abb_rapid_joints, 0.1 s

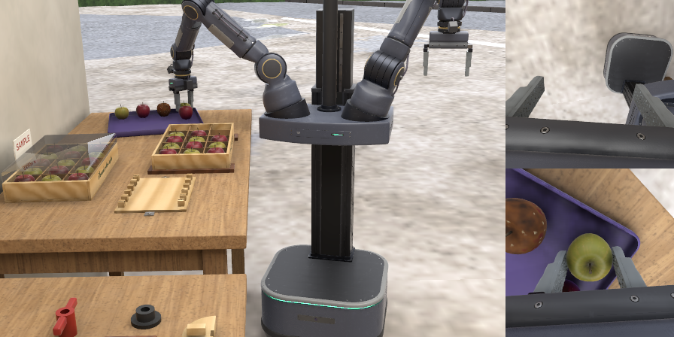R joints 70 28 -56 100 43 52 -22, -78 -597 36, 0 0 -100, -86 51 0, 54. L joints -17 -20 -31 110 -30 84 -11, 252 400 251, 0 0 -100, 0 -100 0, 110. Torso joints 522. Base. Camera 2260 337 578, -92 -26 -31, -26 96 -3
T_ROB_R: MoveAbsJ [69.7,28.4,-55.7,99.6,42.8,52.2,-21.6], vmax, fine, tool0;
T_ROB_R: g_MoveTo 53.6;
T_ROB_L: MoveAbsJ [-16.7,-20.4,-31.0,110.0,-30.1,83.7,-10.8], vmax, fine, tool0;
T_ROB_L: g_MoveTo 110.0;
Set_torso [522.0];
Set_base [0.0,0.0,0.0];

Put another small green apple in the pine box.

T_ROB_R: MoveAbsJ [66.7,26.3,-59.6,98.9,40.7,55.0,-20.0], vmax, fine, tool0;
T_ROB_R: g_MoveTo 47.6;
Set_base [-0.2,-0.1,0.0];
